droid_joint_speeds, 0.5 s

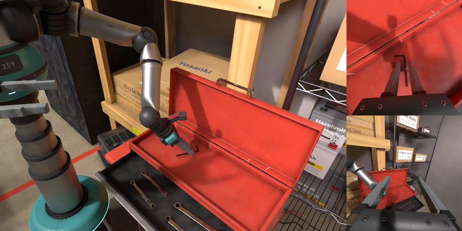R joints 15 14 -1 140 -114 71 -17, 383 -9 1144, 53 84 -7, 85 -53 2, 80. L joints 65 53 -112 90 -149 67 129, 418 387 743, 31 53 -79, 86 -51 0, 22. Torso joints 258. Camera 828 -111 1376, -57 57 -59, 72 70 -1

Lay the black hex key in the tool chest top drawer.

[0.00, 0.00, -0.01, 0.00, 0.00, 0.00, 0.00, 0.00, -0.04, -0.04, 0.00, -0.07, -0.01, -0.04, 0.01, 0.73, 0.000]
